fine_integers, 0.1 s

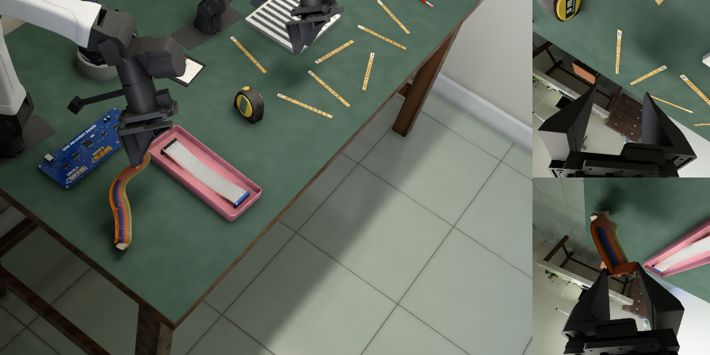R 344 -208 163, 55 -8 -83, -53 74 -42, 47. L 324 325 118, 58 -17 -80, -22 91 -35, 75. Camera 1007 -873 1337, -31 54 -78, 74 66 17
34351,-20780,16348,-9129,24364,-3752,4749,32408,32501,11793,-4327,24939,-3728,7500

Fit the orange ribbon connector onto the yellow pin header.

34070,-19896,16513,-7492,24715,-2951,3747,32406,32497,11789,-4325,24941,-3729,7500
